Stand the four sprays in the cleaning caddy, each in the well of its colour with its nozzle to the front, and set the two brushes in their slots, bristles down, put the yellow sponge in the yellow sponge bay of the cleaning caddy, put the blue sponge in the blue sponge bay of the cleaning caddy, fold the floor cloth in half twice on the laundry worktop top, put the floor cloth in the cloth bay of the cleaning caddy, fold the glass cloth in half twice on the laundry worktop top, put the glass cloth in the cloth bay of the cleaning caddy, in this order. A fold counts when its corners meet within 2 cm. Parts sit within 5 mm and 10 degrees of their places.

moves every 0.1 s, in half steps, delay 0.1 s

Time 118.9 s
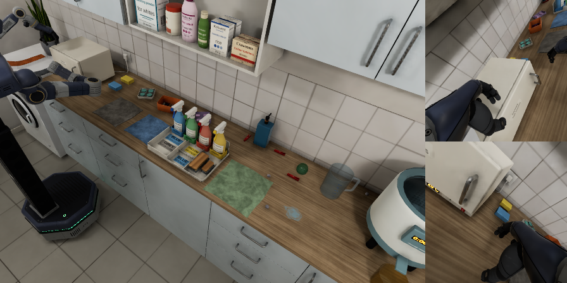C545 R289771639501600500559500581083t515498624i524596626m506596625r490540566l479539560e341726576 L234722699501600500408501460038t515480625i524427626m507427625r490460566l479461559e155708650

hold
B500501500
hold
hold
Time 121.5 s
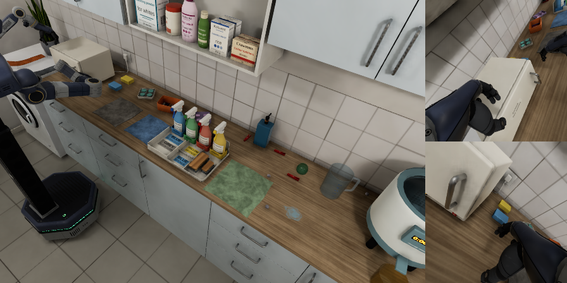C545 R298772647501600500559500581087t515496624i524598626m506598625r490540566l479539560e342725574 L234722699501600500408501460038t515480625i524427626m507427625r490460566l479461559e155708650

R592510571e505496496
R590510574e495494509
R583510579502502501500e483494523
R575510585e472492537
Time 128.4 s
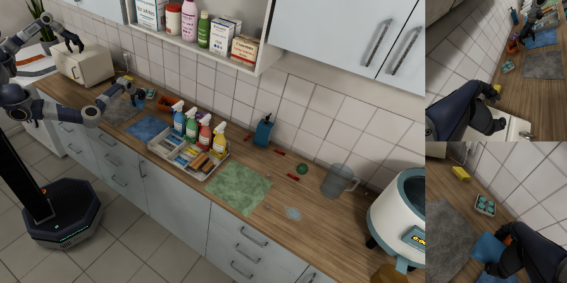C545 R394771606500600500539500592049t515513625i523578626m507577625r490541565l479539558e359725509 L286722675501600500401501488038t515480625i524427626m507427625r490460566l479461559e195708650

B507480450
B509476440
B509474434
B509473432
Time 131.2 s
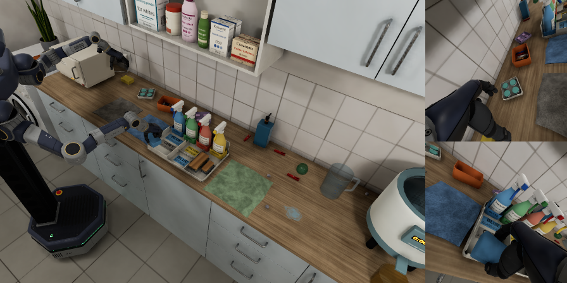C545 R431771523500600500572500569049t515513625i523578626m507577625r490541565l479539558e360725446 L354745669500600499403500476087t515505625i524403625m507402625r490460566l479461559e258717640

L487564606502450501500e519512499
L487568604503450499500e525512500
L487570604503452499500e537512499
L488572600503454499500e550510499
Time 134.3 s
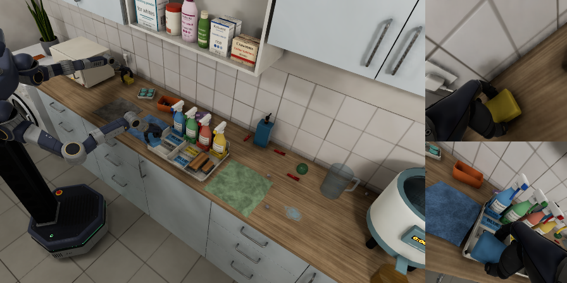C545 R431771522500600500572500569049t515513625i523578626m507577625r490541565l479539558e360725446 L350794711500600500441500419056t515489624i524418625m507418625r490460566l479461559e279731636

Lt501489499i500507500r500500497l501499497
Lt500493499m499506499r500500497l501499497
Lt500496500m499504500
Lt500498500r500500497l500500498
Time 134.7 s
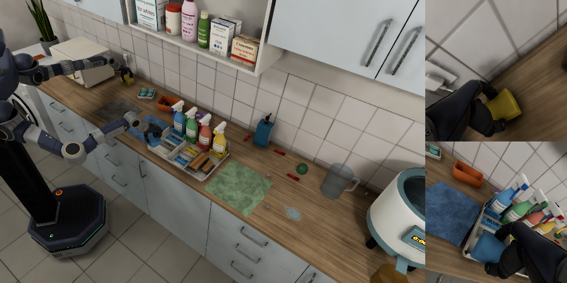C545 R431771522500600500572500569049t515513625i523578626m507577625r490541565l479539558e360725446 L350794711500600500441500419044t515482624i524422625m507423625r490460562l479460555e279731636

Lt500499500m500503500r500499498l500499499
Lr500499500l500499500
Lt500499500i500502500r500499502l500500502
Lm500502500
Lr500500502l500501503
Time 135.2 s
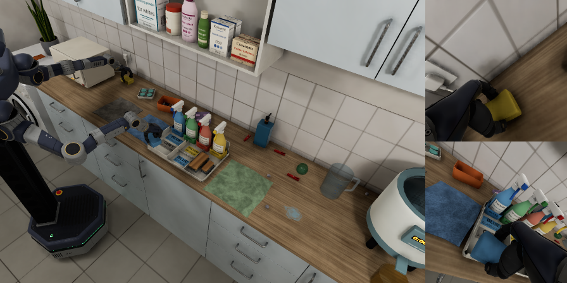C545 R431771522500600500572500569049t515513625i523578626m507577625r490541565l479539558e360725446 L350794711500600500441500419046t515484624i524423626m506424625r490459561l479460555e279731636

L497496496t500498500r500501502
L497486496r500501502
L499474497t500498500i500502500l501500501
L499468497r500500501e498482508
L499468497r500500501l500500501
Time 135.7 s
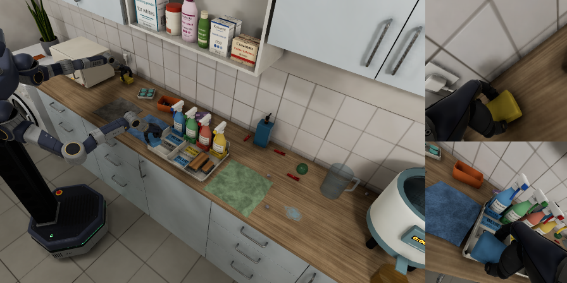C545 R431771523500600500572500569049t515513625i523578626m507577625r490541565l479539558e360725446 L350791711500600500441500419048t515486625i524423626m506423625r490460563l478460557e278730636

L497480496
Lr500500501
hold
L499498497
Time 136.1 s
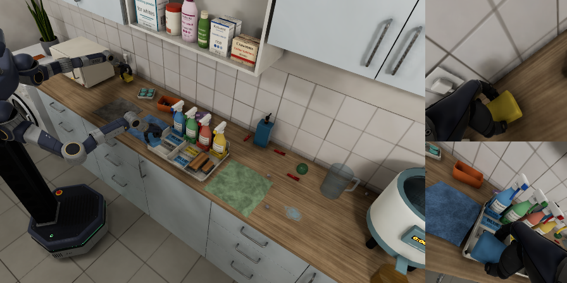C545 R431771522500600500572500569049t515513625i523578626m507577625r490541565l479539558e360725446 L350787711500600500441500419048t515486625i524423626m506424625r490460565l478461558e276728637

hold
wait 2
L498490483
L497482467
L497482444l501500501
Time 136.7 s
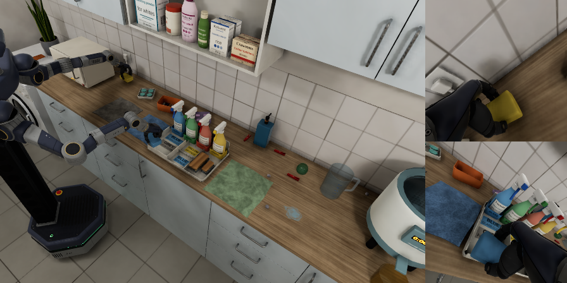C545 R431771523500600500572500569049t515513625i523578626m507577625r490541565l479539558e360725446 L350787710500600500441500419048t515486625i524423626m506424625r490460565l478461558e275728637

L496484421
L497486402e445508498
L498488388e451508495
L499488382e461512493
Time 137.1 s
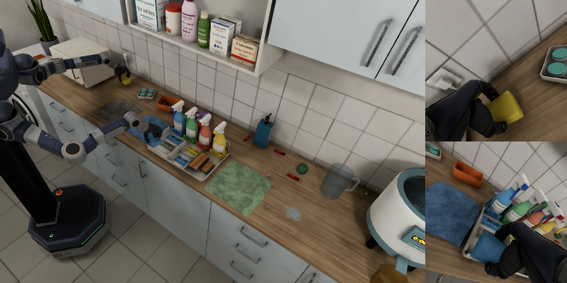C545 R431771523500600500572500569049t515513625i523578626m507577625r490541565l479539558e360725446 L350784694500600501441501419048t515486625i524423626m506424625r490460565l479461559e263730638

L499488382e472512492
L500490383e485512494
L506490386e496512495
L512494396e511512497
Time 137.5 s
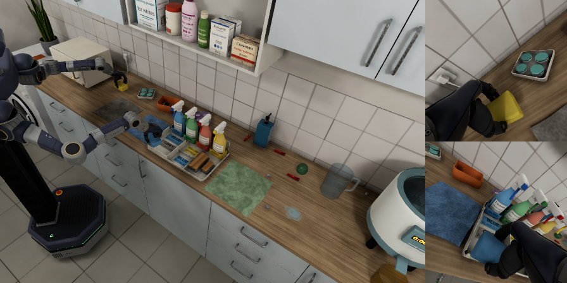C545 R431771522500600500572500569049t515513625i523578626m507577625r490541565l479539558e360725446 L350781669500600501441501419048t515486625i524423626m506424625r490460565l479461559e255733636

L517498412e522510498
L517502437e525508500
L512502459e522504500
L507500479
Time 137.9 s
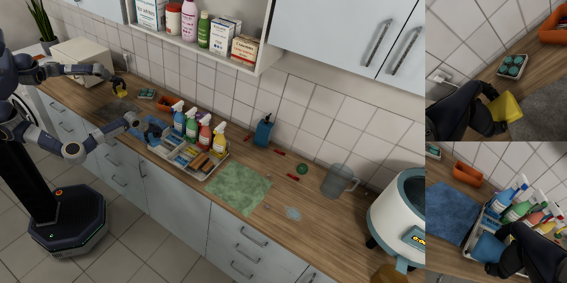C545 R431771522500600500572500569049t515513625i523578626m507577625r490541565l479539558e360725446 L353781650500600501441501419048t515486625i524423626m506424625r490460565l479461559e258735635

hold
hold
hold
hold
hold
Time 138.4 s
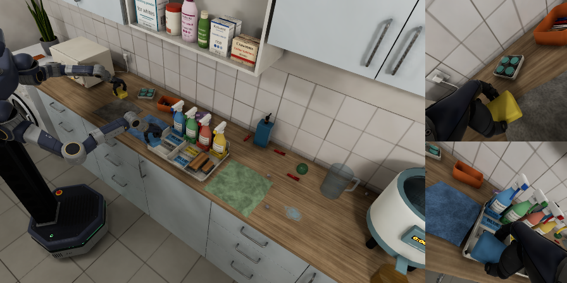C545 R431771522500600500572500569049t515513625i523578626m507577625r490541565l479539558e360725446 L354781648500600500441500419048t515486625i524423626m506424625r490460565l479461559e259736635

L498500499
hold
hold
L498498499
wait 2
B504496500
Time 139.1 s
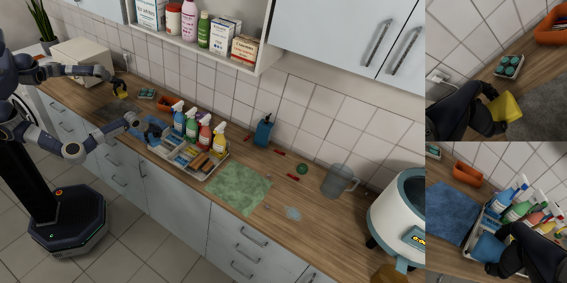C545 R431771522500600500572500569049t515513625i523578626m507577625r490541565l479539558e360725446 L354781648500600500441500419048t515486625i524423626m506424625r490460565l479461559e259736635

B510489500
B516481500
B523473500
B529466500
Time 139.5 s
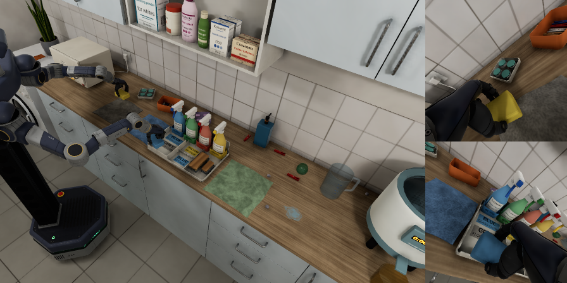C545 R437771518500600500572500569049t515513625i523578626m507577625r490541565l479539558e365725443 L360781644500600500441500419048t515486625i524423626m506424625r490460565l479461559e264736632

B534461500
B537457500
B540453500
B542451500
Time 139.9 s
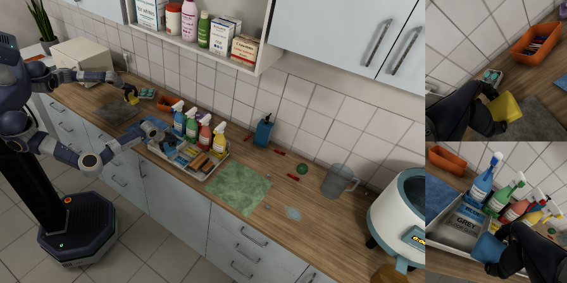C545 R457771504500600500572500569049t515513625i523578626m507577625r490541565l479539558e383725430 L380781630500600500441500419048t515486625i524423626m506424625r490460565l479461559e282736619

B544450500
B543451500
B542452500
B539455500
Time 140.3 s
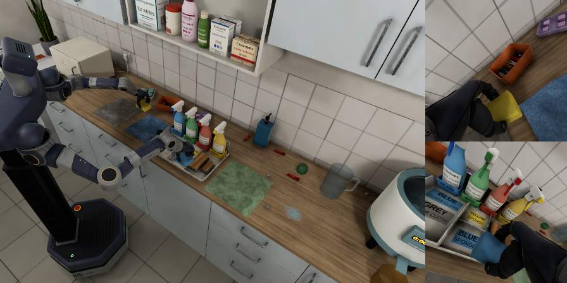C545 R481772487499600500572500569049t515513625i523578626m507577625r490541565l479539558e406725413 L404781613500600500441500419048t515486625i524423626m506424625r490460565l479461559e306736602

B535459500
B530464500
B526471500
B520478500
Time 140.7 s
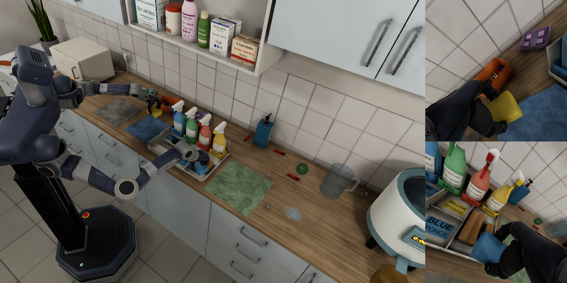C545 R499771474500600500572500569049t515513625i523578626m507577625r490541565l479539558e426725399 L422781599500600500441500419048t515486625i524423626m506424625r490460565l479461559e325736588

B513485500
B506492500
hold
hold
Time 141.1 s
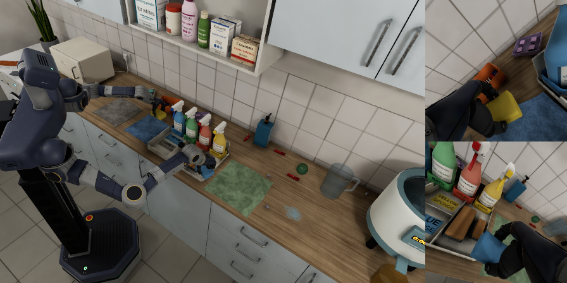C545 R506771469499600500572500569049t515513625i523578626m507577625r490541565l479539558e434725393 L429781595500600500441500419048t515486625i524423626m506424625r490460565l479461559e333736582

hold
hold
hold
hold
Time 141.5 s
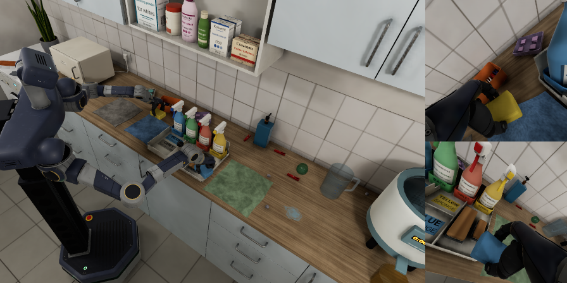C545 R505771470500600500572500569049t515513625i523578626m507577625r490541565l479539558e434725394 L428781596500600500441500419048t515486625i524423626m506424625r490460565l479461559e333736582

hold
hold
hold
L500494482
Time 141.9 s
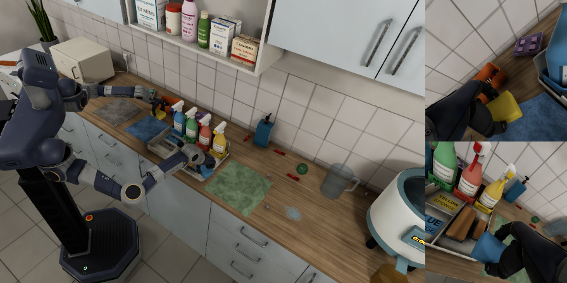C545 R505771470500600500572500569049t515513625i523578626m507577625r490541565l479539558e434725394 L428781595500600500441500419048t515486625i524423626m506424625r490460565l479461559e333736582

L502488462
L504480437503498499500
L505474412503496499500e538500502
L509474392503496499500e554500501
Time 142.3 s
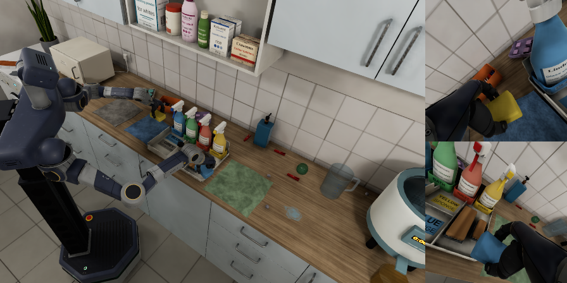C545 R505771470500600500572500569049t515513625i523578626m507577625r490541565l479539558e434725394 L429778585500600501442501418048t515486625i524423626m506424625r490460565l479461559e335736582

L512474382504496497500e573504495
L517478378504496497500e588508487
L524482377503496499500e604508478
L537488382503498499500e618504465
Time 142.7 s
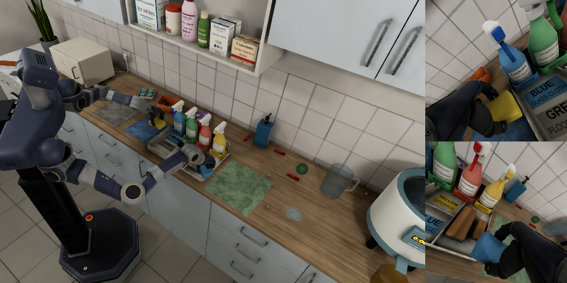C545 R505771470500600500572500569049t515513625i523578626m507577625r490541565l479539558e434725394 L432773560502600504445504417048t515486625i524423626m506424625r490460565l479461559e350737581

L551492389e622500453
L570494401503500499500e620494443
L586496414504502497500e610488436
L597500427e597484431
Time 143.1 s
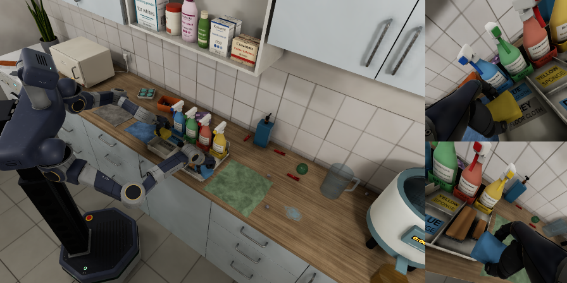C545 R505771470500600500572500569049t515513625i523578626m507577625r490541565l479539558e434725394 L446772537503600506445507416048t515486625i524423626m506424625r490460565l479461559e376737571

L603506437502504496500e584482429
L607518446502504496500e574482428
L607528459502504496500e562484429
L596538485502506496500e542492441
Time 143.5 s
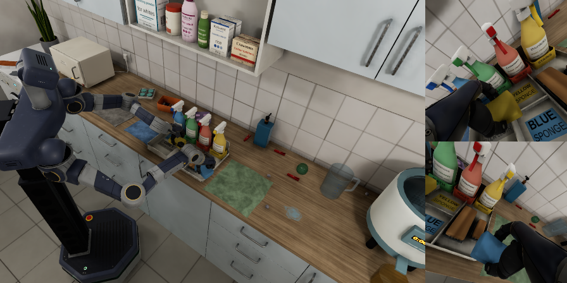C545 R505771470500600500572500569049t515513625i523578626m507577625r490541565l479539558e434725394 L469775523504600508444509418048t515486625i524423626m506424625r490460565l479461559e395733555

L579542508e525498457
L551534522502504496500e513500475
L529522526
L512510520
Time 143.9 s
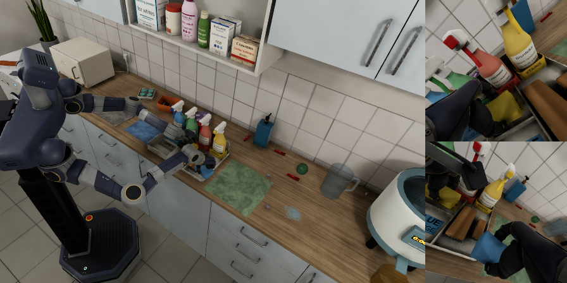C545 R505771470500600500572500569049t515513625i523578626m507577625r490541565l479539558e434725394 L484783524505599509442511419048t515486625i524423626m506424625r490460565l479461559e402732545

L503502508
hold
hold
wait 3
L496498503
